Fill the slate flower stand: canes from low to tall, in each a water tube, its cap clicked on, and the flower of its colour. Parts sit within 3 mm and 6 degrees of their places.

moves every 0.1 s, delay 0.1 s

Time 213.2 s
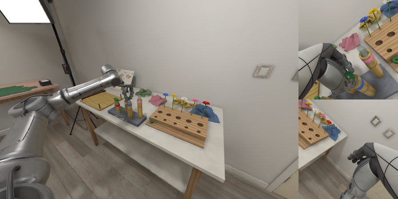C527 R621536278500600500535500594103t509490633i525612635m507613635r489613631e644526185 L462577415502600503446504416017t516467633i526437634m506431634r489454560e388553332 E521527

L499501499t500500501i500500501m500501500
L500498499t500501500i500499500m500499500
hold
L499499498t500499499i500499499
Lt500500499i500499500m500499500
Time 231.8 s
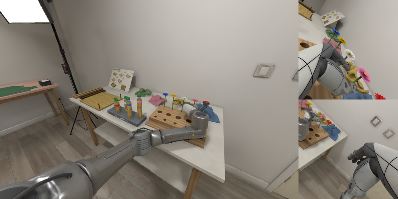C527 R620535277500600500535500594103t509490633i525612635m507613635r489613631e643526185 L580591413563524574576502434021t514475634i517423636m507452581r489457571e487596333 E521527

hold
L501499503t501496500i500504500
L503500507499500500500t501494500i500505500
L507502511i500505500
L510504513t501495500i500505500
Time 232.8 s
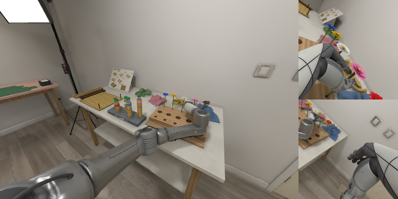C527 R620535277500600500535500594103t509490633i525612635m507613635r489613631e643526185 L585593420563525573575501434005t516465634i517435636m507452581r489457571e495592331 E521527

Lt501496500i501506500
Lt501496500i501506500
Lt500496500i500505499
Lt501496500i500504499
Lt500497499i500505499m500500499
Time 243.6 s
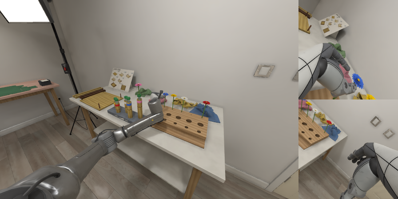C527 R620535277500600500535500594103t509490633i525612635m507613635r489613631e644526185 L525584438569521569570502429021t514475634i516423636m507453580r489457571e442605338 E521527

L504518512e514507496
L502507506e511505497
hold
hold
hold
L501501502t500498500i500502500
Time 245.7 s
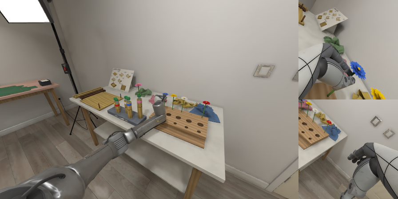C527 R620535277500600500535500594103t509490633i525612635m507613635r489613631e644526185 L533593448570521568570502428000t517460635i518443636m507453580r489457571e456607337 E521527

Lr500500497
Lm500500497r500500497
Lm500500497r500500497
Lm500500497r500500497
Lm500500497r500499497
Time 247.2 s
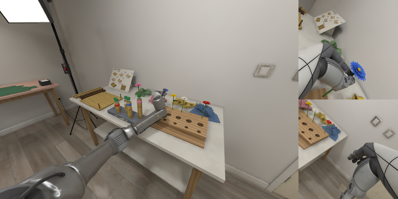C527 R620535277500600500535500594103t509490633i525612635m507613635r489613631e644526185 L531579449570521568570502428000t517460634i518444635m507452571r489455563e455601340 E521527

L478450494500497500500e489481511
L475452492500497500500e488483509
L472454491500497500500e486484508
L469456489499497500500e485485507
L466458487499496500500e484486506
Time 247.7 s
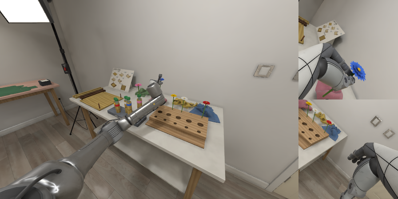C527 R620535277500600500535500594103t509490633i525612635m507613635r489613631e644526185 L520557446566521572573502432000t517460634i518444635m507452571r489455563e449594344 E521527

L464459486500496500500e483485506
L463462485500496500500e481487504
L461464483500496500500e480488503
L460467482500496500500e479489502
L459470481500496500500e478490501
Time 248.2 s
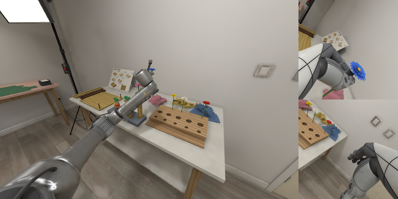C527 R620535277500600500535500594103t509490633i525612635m507613635r489613631e644526185 L499535437561522576578502437000t517460634i518444635m507452571r489455563e437586347 E521527

L457473480500496499500t502494498i500504498m500500499r500499500e477493499
L455476478500496499500e475493498
L454479477499496500500e473495496
L454483476499496500500e472497494
L454491475500496500500e470502491
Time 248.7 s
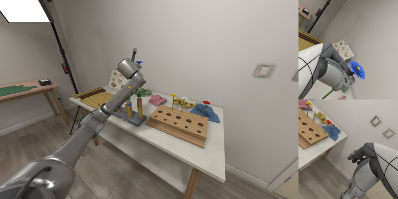C527 R621535277500600500535500594103t509490633i525612635m507613635r489613631e644526185 L479524427556522580582501442000t517459634i518443635m507452570r489455563e426583346 E521527

L455499475500497500500e470507488
L461509477499497500500e471514485
L470518481e475519483
L483528488e483524483
L493533493e489526484
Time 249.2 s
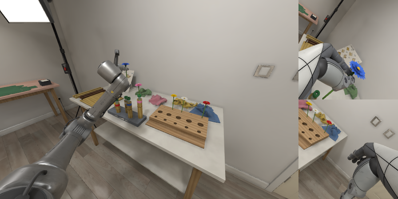C527 R621535277500600500535500594103t509490633i525612635m507613635r489613631e644526185 L460529416553522582584501446000t517459634i518443635m507452570r489455563e409591337 E521527

L499529497e495521488
L500519499e498514492
L500509499e500507496
hold
hold
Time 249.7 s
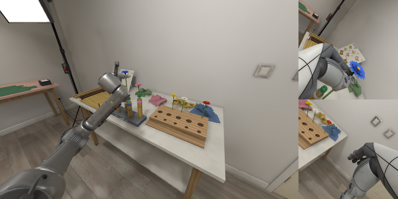C527 R621535277500600500535500594103t509490633i525612635m507613635r489613631e644526185 L460539415552522582584500446000t517459634i518443635m507452570r489455563e408597333 E521527

hold
L500503501498500500500
L501507501497500500500
L501510502496500499500
L501512501496500499500
L500513500497500500500
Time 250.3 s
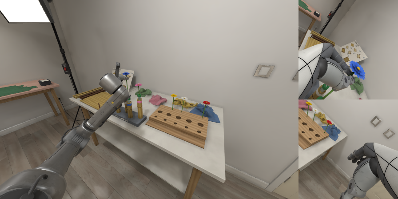C527 R621535277500600500535500594103t509490633i525612635m507613635r489613631e644526185 L460542416553525581584497446000t517459634i518443635m507452570r489455563e409598333 E521527

L500514499
L499517499e496510492
L499522500e495513490
L499528500e495517487
L499530499e496519485
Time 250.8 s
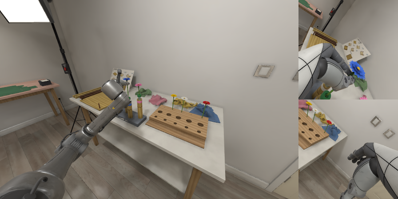C527 R621535277500600500535500594103t509490633i525612635m507613635r489613631e644526185 L461553416552527581584497446000t517459634i518443635m507452570r489455563e407604329 E521527

L499530499e497519484
L499527499e497517486
L499521499e498513489
L499514499e499509493
L499506499e500504497
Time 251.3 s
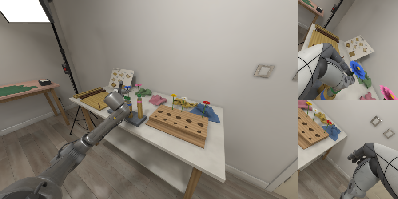C527 R621535277500600500535500594103t509490633i525612635m507613635r489613631e644526185 L461566416553527581584497446000t517459634i518443635m507452570r489455563e405611323 E521527

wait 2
Lt501497499i500503499
L498499498t500499500i500501500
Lt500501500i500499500
hold
Lt500501500i500499500
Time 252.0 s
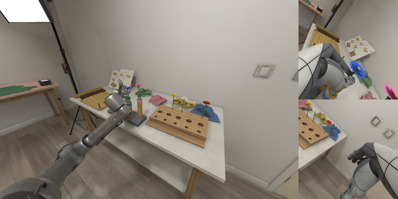C527 R621535277500600500535500594103t509490633i525612635m507613635r489613631e644526185 L460566416553527581584497446000t517460634i518443636m507452570r489455563e405612322 E521527

Lt500501500i500498500
Lt499505500i499494500m500500501
Lt499506500i499491500m500500502r500501504
Lm500503505r500501506
Lt500502500m500502505r500501506
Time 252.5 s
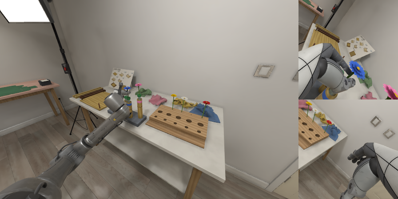C527 R621535277500600500535500594103t509490633i525612635m507613635r489613631e644526185 L460567416553527581584497446006t516466634i517436635m507452572r489455565e405612322 E521527

Lm500500503r500501504
Lm500500502
Lt499502500i499497500m500500502r500500502
L496500494t499505500i499494500m500500502r500500501
L492500487t499508500i500491500m500500502
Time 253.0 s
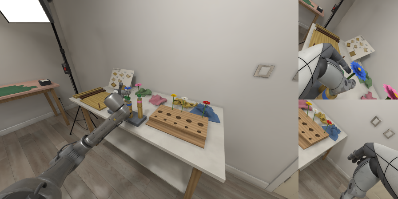C527 R621535277500600500535500594103t509490633i525612635m507613635r489613631e644526185 L460567415553527581584497446011t515469634i516430635m507454578r489456571e405613321 E521527

L487500478i500493500m500500502
L487500471e485505485
L497502470e491506488
L512505475e504508495
L531509482501501500500e519510503
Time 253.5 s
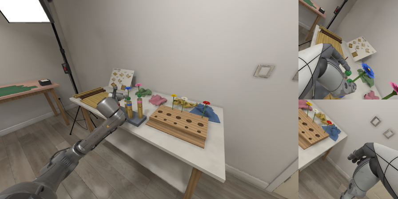C527 R621535277500600500535500594103t509490633i525612635m507613635r489613631e644526185 L458568402553527581584497446020t514475634i517423635m507454580r489456571e401616316 E521527

L546510488501502500500e530510510
L554511495501503500500e538509514
L555510500501503500500e540507515
L555511505501503500500e541505515
L554510507501503500500e540503513
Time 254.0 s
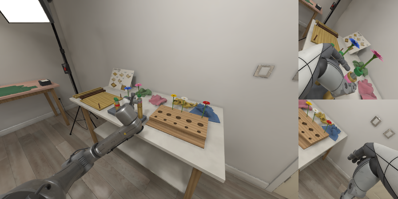C527 R621535277500600500535500594103t509490633i525612635m507613635r489613631e644526185 L485574400555525579582498443020t514475634i517423635m507454580r489456571e419620322 E521527

L554510510502503500500e539501512
L553509511502503500500e538499510
L553510512e538498509
L552510513501503500500e538496508
L552511514501503500500e537496508
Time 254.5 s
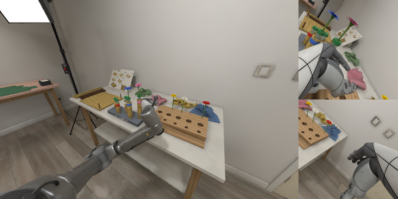C527 R621536277500600500535500594103t509490633i525612635m507613635r489613631e644526185 L514580407558524578580500440020t514475634i517423635m507454580r489456571e440620327 E521527

L551511515501503499500e537494507
L551510515501503499500e537492506
L551510515501503500500e537490505
L551511515502503500500e538488505
L550512515e539487503
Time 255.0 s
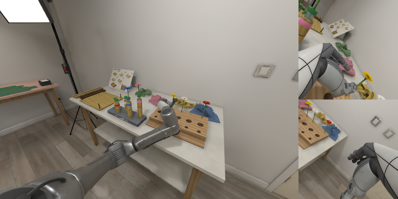C527 R620535277500600500535500594103t509490633i525612635m507613635r489613631e644526185 L541585415562522576577502436020t514475634i517423635m507454580r489456571e460615331 E521527

L548512515501502500500e538485502
L542511514500502500500e535485501
L530508510e527488500
L517505507e517492500
L506502504
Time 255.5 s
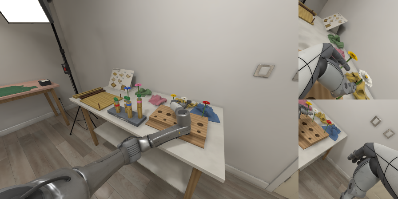C527 R620535277500600500535500594103t509490633i525612635m507613635r489613631e643526185 L560590421563521574576502435020t514475634i517423635m507454580r489456571e474609331 E521527

hold
hold
L498499499
L499499500t500499500i500501500
L501500502t501496500i500505500
L503500506
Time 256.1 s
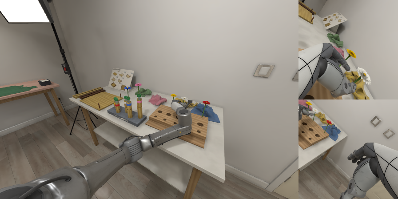C527 R620535277500600500535500594103t509490633i525612635m507613635r489613631e643526185 L562591422563522574576502435018t515473634i517425635m507454580r489456571e476608331 E521527

L508502511i500505500
L511502514t501497501i500505500
L509502512i500505500
L506501507t500497500i500505500
L502500503t501495500i500505500
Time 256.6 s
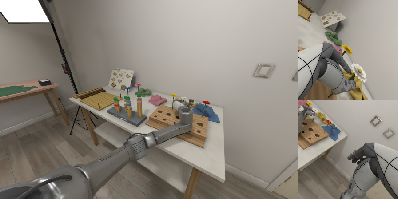C527 R620535277500600500535500594103t509490633i525612635m507613635r489613631e643525185 L566592427563521574576502435010t515469635i517432636m507454580r489456571e481604332 E521527

Lt501495500i500505500
Lt501496500i501505500
Lt501495500i501505500
Lt501495500i501505500
Li501505500
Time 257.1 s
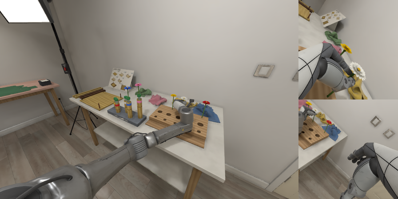C527 R620535277500600500535500594103t509490633i525612635m507613635r489613631e643526185 L567592428563522574576502435000t516462634i518439636m507454580r489456571e482603332 E521527

Lt501495500i500505500
Lt500499500i500503500
Lt500495499i500506498r500500499
Lt500493497i501507497m500500497r500500497
Lt501490497i501507497
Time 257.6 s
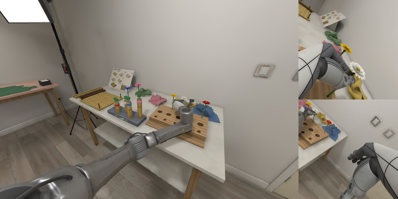C527 R620535277500600500535500594103t509490633i525612635m507613635r489613631e643526185 L567592428563522574576502435000t517460635i518443636m507454580r489456571e482603332 E521527

Lt501491498i501507498m500500496r500500497
Lt500492498m500500497r500500497
Lt500493498i501508498m500500497r500500497
Lt500493497m500500497r500500497
hold
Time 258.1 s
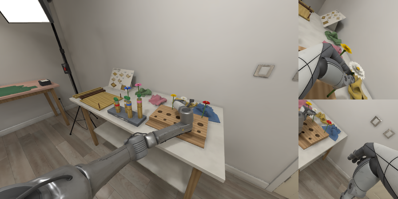C527 R620535277500600500535500594103t509490633i525612635m507613635r489613631e643526185 L567592428563522574576502435000t517459635i518443636m507453574r489456566e482603332 E521527

Lt500492498m500499498r500499498
L498499501
L497498501
L497492501
L498485500
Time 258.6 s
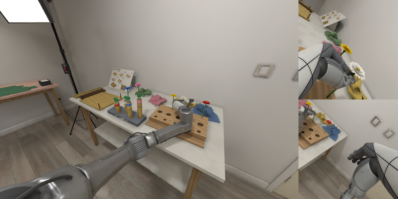C527 R620535277500600500535500594103t509490633i525612635m507613635r489613631e643526185 L567592428563522574576502435000t517460635i518444636m507452572r489455563e482603332 E521527

L499474499
L498465499e501484508
L491456499500502500500
L483452499499503500500
L472454500499504500500t501491497i501506498m500500499r500499499
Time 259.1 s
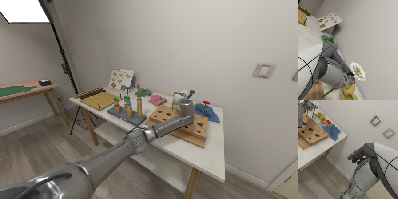C527 R620535277500600500535500594103t509490633i525612635m507613635r489613631e643526185 L565576428565522573575502433000t517460635i518444636m507452571r489455563e481598335 E521527

L465457500500505500500e472493514
L459461501501505499500e466494514
L457464500500504499500e466494512
L456467500500504500500e466494510
L454468501500505500500e464494509
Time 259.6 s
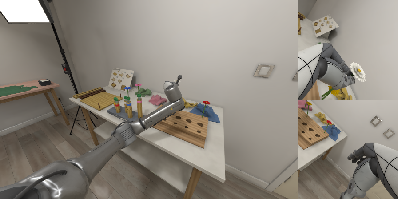C527 R620535277500600500535500594103t509490633i525612635m507613635r489613631e644526185 L546555428570522568569501428000t517460635i518445635m507452571r489454562e467595342 E521527

L452469501500505500500e462493508
L451471501500505500500e462493506
L451472501500505500500e461491505
L451474501500505500500e460490503
L450475501500505500500e460490501
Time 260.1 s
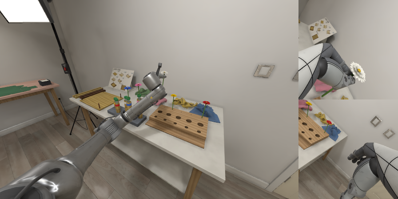C527 R620535277500600500535500594103t509490633i525612635m507613635r489613631e644526185 L520539429577522560561501421000t517460635i518445635m507452571r489454562e443590346 E521527

L449475502500505500500e460489500
L449476502500506500500e459488498
L448478502500506500500e459488496
L447479502500505500500e459487494
L447481502500505500500t501490497i501504499e460487492
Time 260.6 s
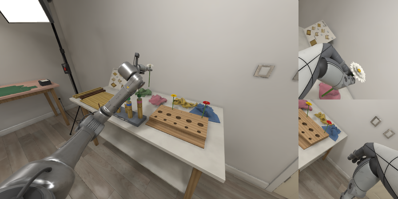C527 R621535277500600500535500594103t509490633i525612635m507613635r489613631e644526185 L497529430582522553554501416000t517460635i518445635m507452571r489454562e425585345 E521527

L447483502500505500500e461487490
L446485502500505500500e462488488
L445490502500505499500e463490486
L445493503500504499500e464491484
L448502503500504500500
